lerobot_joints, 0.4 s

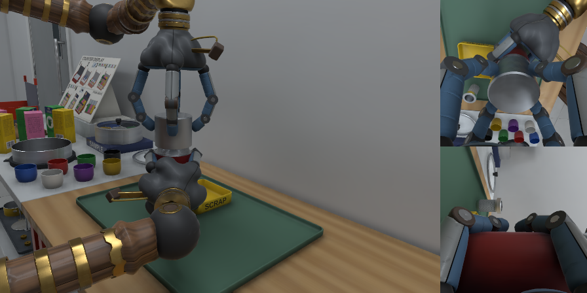R joints 70 18 -82 92 105 -65 -41, 634 0 113, 20 98 0, 68 -14 72, 24, tips 0 -23 171, 17 -1 170, -2 20 171, -16 1 171. L joints 18 76 -80 100 78 -101 155, 623 -56 231, -1 -1 -100, -25 -97 1, 68, tips 0 44 178, 44 -1 178, 0 -44 178, -44 0 178. Torso joints 418. Camera 490 -713 370, 33 91 -27, 94 -33 4
{"right_j1.pos": 69.9, "right_j2.pos": 17.8, "right_j3.pos": -82.3, "right_j4.pos": 92.5, "right_j5.pos": 105.4, "right_j6.pos": -65.0, "right_j7.pos": -40.9, "right_grip.pos": 12, "right_thumb_x.pos": 0.0, "right_thumb_y.pos": -23.5, "right_thumb_z.pos": 171.4, "right_index_x.pos": 17.1, "right_index_y.pos": -1.2, "right_index_z.pos": 170.4, "right_middle_x.pos": -1.7, "right_middle_y.pos": 20.1, "right_middle_z.pos": 170.6, "right_ring_x.pos": -16.1, "right_ring_y.pos": 1.1, "right_ring_z.pos": 170.9, "left_j1.pos": 18.4, "left_j2.pos": 75.5, "left_j3.pos": -80.4, "left_j4.pos": 100.3, "left_j5.pos": 77.5, "left_j6.pos": -101.1, "left_j7.pos": 155.1, "left_grip.pos": 35, "left_thumb_x.pos": 0.0, "left_thumb_y.pos": 43.9, "left_thumb_z.pos": 178.0, "left_index_x.pos": 43.8, "left_index_y.pos": -0.6, "left_index_z.pos": 177.7, "left_middle_x.pos": -0.3, "left_middle_y.pos": -44.0, "left_middle_z.pos": 178.1, "left_ring_x.pos": -44.3, "left_ring_y.pos": 0.0, "left_ring_z.pos": 177.8, "t1.pos": 418.3}

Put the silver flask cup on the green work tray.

{"right_j1.pos": 69.8, "right_j2.pos": 17.7, "right_j3.pos": -82.2, "right_j4.pos": 92.1, "right_j5.pos": 105.6, "right_j6.pos": -65.0, "right_j7.pos": -40.8, "right_grip.pos": 4, "right_thumb_x.pos": -3.0, "right_thumb_y.pos": -6.2, "right_thumb_z.pos": 162.0, "right_index_x.pos": -4.0, "right_index_y.pos": 17.8, "right_index_z.pos": 157.3, "right_middle_x.pos": 17.3, "right_middle_y.pos": 3.5, "right_middle_z.pos": 161.9, "right_ring_x.pos": 0.4, "right_ring_y.pos": -17.0, "right_ring_z.pos": 161.4, "left_j1.pos": 16.8, "left_j2.pos": 82.9, "left_j3.pos": -78.2, "left_j4.pos": 98.5, "left_j5.pos": 84.6, "left_j6.pos": -102.5, "left_j7.pos": 138.7, "left_grip.pos": 27, "left_thumb_x.pos": 0.0, "left_thumb_y.pos": 19.0, "left_thumb_z.pos": 166.7, "left_index_x.pos": 7.3, "left_index_y.pos": -0.3, "left_index_z.pos": 159.2, "left_middle_x.pos": 0.4, "left_middle_y.pos": -7.9, "left_middle_z.pos": 160.0, "left_ring_x.pos": -8.5, "left_ring_y.pos": -0.2, "left_ring_z.pos": 160.1, "t1.pos": 417.8}
